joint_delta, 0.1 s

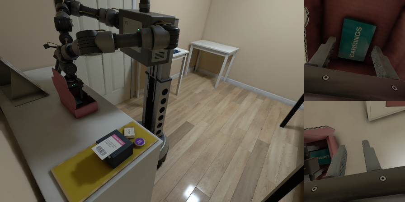R joints 104 31 -115 117 -61 -21 -18, 553 -196 974, 42 8 -90, 18 -98 0, 30. L joints 87 -13 -116 67 -65 6 93, 509 -54 839, 0 0 -100, 98 17 0, 67. Torso joints 769. Base. Camera 639 868 1407, -53 -64 -55, -80 59 9

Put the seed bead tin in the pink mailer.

R502500501501498502502500 L558527536580468516542500 T498 B500500500
